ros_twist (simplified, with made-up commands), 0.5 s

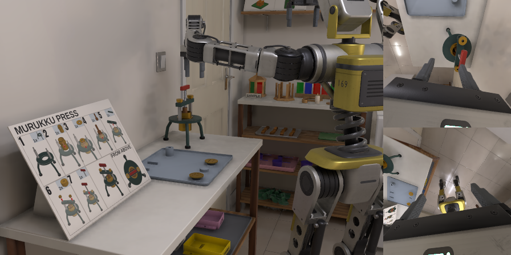R 401 -44 504, 0 0 -100, 0 -100 0, 110. L 500 388 300, 0 0 -100, 76 65 0, 60. Base. Camera -1138 888 486, 93 -28 -23, -29 -96 0

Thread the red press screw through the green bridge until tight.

finished: true
